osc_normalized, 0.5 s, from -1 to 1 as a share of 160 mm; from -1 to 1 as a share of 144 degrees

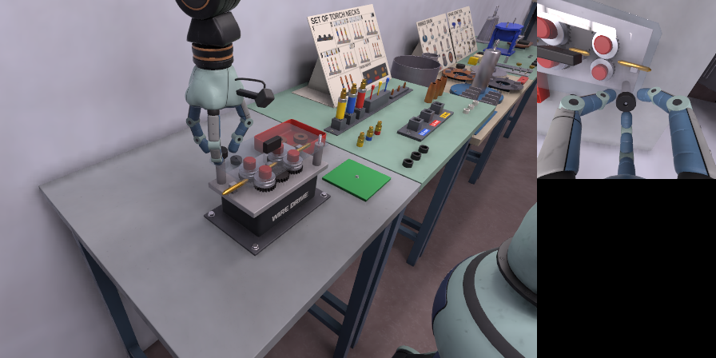R 471 170 162, 0 0 -100, 27 96 0, 36, tips 0 -25 146, 23 13 146, -22 13 147. Base. Camera 68 484 467, 54 -60 -59, -73 -68 3

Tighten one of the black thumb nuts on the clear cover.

[0.000, -0.002, 0.000, 0.000, -0.004, 0.446, 0.50, 0.000, 0.000, 0.000, 0.000, 0.000, 0.000, 0.000, 0.000, 0.000, 0.000, 0.000, 0.000]
